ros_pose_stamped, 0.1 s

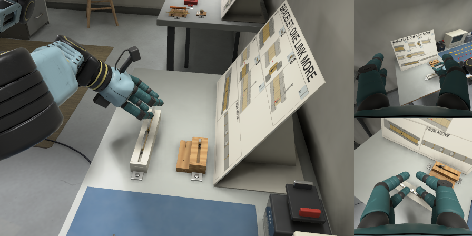R 486 87 92, 72 23 -66, 31 -95 0, 12, tips 19 -14 131, 19 14 131, -19 14 131, -19 -14 131. L 386 309 393, 84 -46 -30, -51 -85 -15, 112, tips 19 66 131, 19 -66 131, -19 -66 131, -19 66 131. Base. Camera 461 -543 527, 11 79 -60, 99 -11 3
right_pose: {position: {x: 0.4859, y: 0.0874, z: 0.0924}, orientation: {x: -0.900, y: -0.143, z: -0.408, w: 0.062}}
right_gripper: {position: 0.0116}
right_thumb: {thumb_x: 0.0186, thumb_y: -0.0140, thumb_z: 0.1307}
right_index: {index_x: 0.0186, index_y: 0.0138, index_z: 0.1312}
right_middle: {middle_x: -0.0186, middle_y: 0.0143, middle_z: 0.1309}
right_ring: {ring_x: -0.0186, ring_y: -0.0143, ring_z: 0.1308}
left_pose: {position: {x: 0.3864, y: 0.3093, z: 0.3928}, orientation: {x: 0.763, y: -0.257, z: 0.585, w: 0.101}}
left_gripper: {position: 0.1117}
left_thumb: {thumb_x: 0.0186, thumb_y: 0.0661, thumb_z: 0.1310}
left_index: {index_x: 0.0186, index_y: -0.0662, index_z: 0.1310}
left_middle: {middle_x: -0.0186, middle_y: -0.0662, middle_z: 0.1310}
left_ring: {ring_x: -0.0186, ring_y: 0.0662, ring_z: 0.1310}
base: {forward: 0.0000, left: 0.0000, turn_left: 0.000}

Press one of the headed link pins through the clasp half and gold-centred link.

right_pose: {position: {x: 0.4852, y: 0.0858, z: 0.0925}, orientation: {x: -0.890, y: -0.046, z: -0.454, w: 0.023}}
right_index: {index_x: 0.0186, index_y: 0.0136, index_z: 0.1310}
right_middle: {middle_x: -0.0186, middle_y: 0.0149, middle_z: 0.1308}
right_ring: {ring_x: -0.0186, ring_y: -0.0143, ring_z: 0.1307}
left_pose: {position: {x: 0.3865, y: 0.3093, z: 0.3928}, orientation: {x: 0.762, y: -0.258, z: 0.585, w: 0.101}}
